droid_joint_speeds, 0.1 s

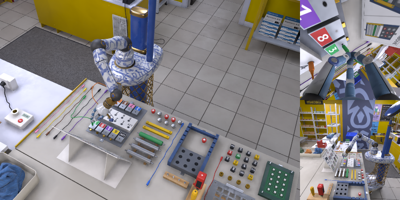R joints 6 58 48 92 91 -73 -55, 625 105 929, 42 -46 -78, 53 -57 62, 0, tips 0 -4 148, 6 5 149, -7 4 149. Torso joints 573. Base. Camera 1536 928 2382, -62 -29 -72, -46 88 4

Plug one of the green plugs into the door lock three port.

[0.00, 0.00, 0.00, 0.00, 0.00, 0.00, 0.00, 0.93, 0.000, 0.000, 0.000, 0.000, 0.000, 0.000, 0.000, 0.000, 0.000, 0.000, 0.000, 0.000, 0.00]
